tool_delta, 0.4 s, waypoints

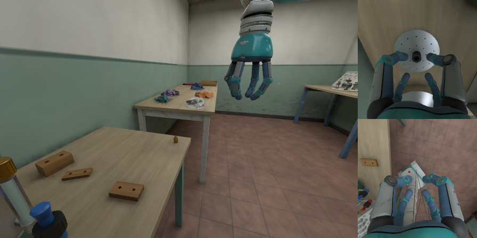R 163 60 336, 0 100 -1, 63 -1 -78, 33, tips 0 -23 123, 23 0 123, 0 23 123, -23 0 123. L -634 321 2, 1 100 0, 89 -1 46, 52, tips 0 33 123, 33 0 123, 0 -33 123, -33 0 123. Base. Camera 393, 0 35 93, 100 0 0

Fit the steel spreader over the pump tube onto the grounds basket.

R500500500t500499500i500500500m500500500r500500500 L501500503500500499499t500500500i500500500m500500500r500500500
